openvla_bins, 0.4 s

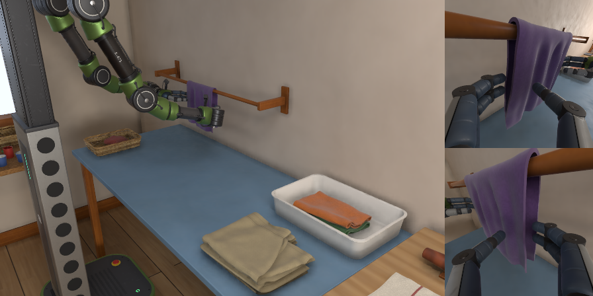R -62 -190 1923, 17 -24 96, 99 4 -16, 44, tips 0 -31 146, 12 30 146, -12 30 147. L -192 -265 2084, 99 15 -8, -13 38 -92, 44, tips 0 31 146, 12 -30 147, -12 -30 147. Base. Camera 811, -3 -93 -38

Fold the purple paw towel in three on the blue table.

122 124 137 128 128 128 88 128 128 128 128 128 128 128 128 128 135 132 120 128 128 128 88 128 128 128 128 128 128 128 128 128 128 128 128
